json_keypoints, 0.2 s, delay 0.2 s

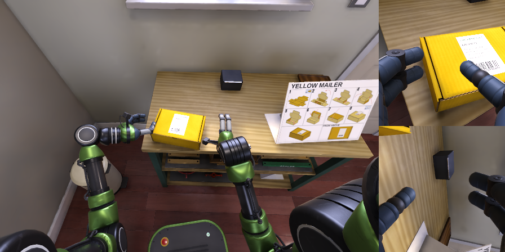R 498 -202 176, 94 -17 -31, 30 -5 95, 59, tips 0 -39 146, 12 38 146, -12 37 147. L 571 107 159, 70 -58 -42, -64 -77 0, 40, tips 0 29 145, 12 -28 146, -12 -28 146. Base. Head -8 55. Camera 104 -10 764, 57 -8 -82, -14 -99 0
{"right": {"points": [385.9, -182.1, 213.4, 486.2, -200.1, 138.7, 510.3, -204.1, 214.0], "thumb": [0.0, -38.8, 145.6], "index": [11.5, 37.6, 146.4], "middle": [-11.5, 37.4, 146.6]}, "left": {"points": [487.5, 176.7, 209.4, 552.2, 84.0, 159.2, 590.6, 130.3, 159.1], "thumb": [0.0, 29.2, 145.3], "index": [11.5, -28.0, 146.5], "middle": [-11.5, -28.1, 146.4]}, "base": [0.0, 0.0, 0.000], "head": [-0.138, 0.960]}

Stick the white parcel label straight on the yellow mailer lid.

{"done": true}
